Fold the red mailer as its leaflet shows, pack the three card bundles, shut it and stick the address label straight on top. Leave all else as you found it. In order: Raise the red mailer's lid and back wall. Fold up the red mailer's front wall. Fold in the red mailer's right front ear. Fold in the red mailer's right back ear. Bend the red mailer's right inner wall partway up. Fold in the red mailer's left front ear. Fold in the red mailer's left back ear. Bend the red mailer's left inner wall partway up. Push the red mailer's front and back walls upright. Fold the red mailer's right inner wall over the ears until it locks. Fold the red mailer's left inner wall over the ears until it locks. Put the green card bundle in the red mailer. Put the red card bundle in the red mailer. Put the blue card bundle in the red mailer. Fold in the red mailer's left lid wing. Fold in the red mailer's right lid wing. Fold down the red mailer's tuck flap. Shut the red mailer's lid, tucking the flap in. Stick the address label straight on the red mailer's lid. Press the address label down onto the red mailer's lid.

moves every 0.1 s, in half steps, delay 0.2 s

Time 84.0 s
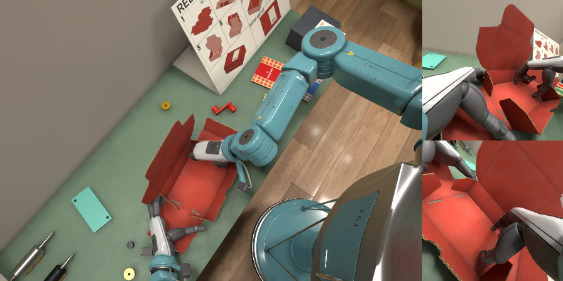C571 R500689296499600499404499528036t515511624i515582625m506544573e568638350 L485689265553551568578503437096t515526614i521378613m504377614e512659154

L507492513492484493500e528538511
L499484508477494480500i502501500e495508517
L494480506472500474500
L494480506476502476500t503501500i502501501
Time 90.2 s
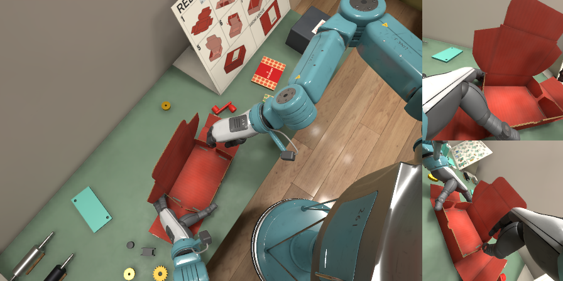C571 R510665303481598498402481489011t515527623i516565625m506543573e584626363 L488685271538559572592484465096t522526615i522381616m504381617e515665159

R519504560497446501500m500500501e561470513
R516504555498450499500e538484506
R518506556500450500500e525502502
R520506557499448502500e511518499
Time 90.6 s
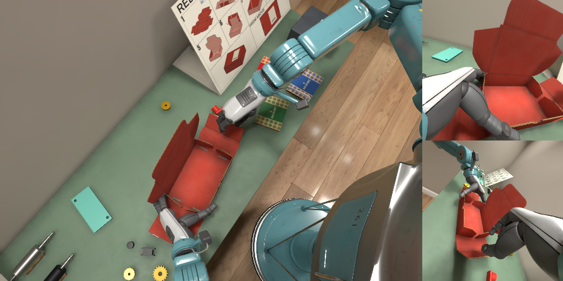C571 R516666316483598490416481449016t515525624i515568626m506543574e605618370 L488685271538559572592483465096t522526615i522381616m504381617e514665159

R519518552497446501500e499532497
R516542543495446503500
R509564530492454506500
R501572511492472506500
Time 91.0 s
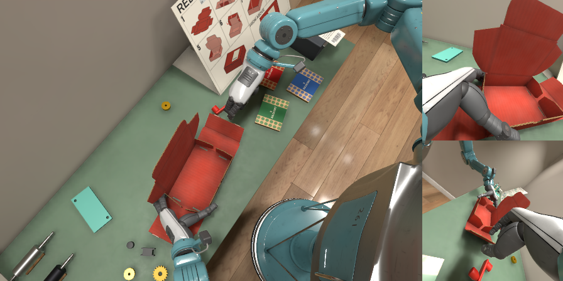C571 R520669327487598483441479422017t515524624i515569626m506543574e608621370 L488685271538559572592483465096t522526615i522381616m504381617e514665159

R486550477494488505500
R461496425
R447458397e438490489
R454462412497500501500
